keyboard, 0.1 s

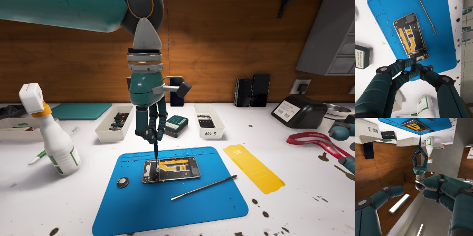R 220 115 142, -87 0 49, -49 1 -87, 33, tips 0 -26 130, 12 25 131, -12 24 131. L -57 184 253, 0 100 0, -30 0 -95, 0, tips 0 9 145, 12 -7 147, -12 2 144. Base. Head -1 29. Camera 1047, 0 48 88, 100 0 0

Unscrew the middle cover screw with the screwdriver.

L> a1 f1 q7
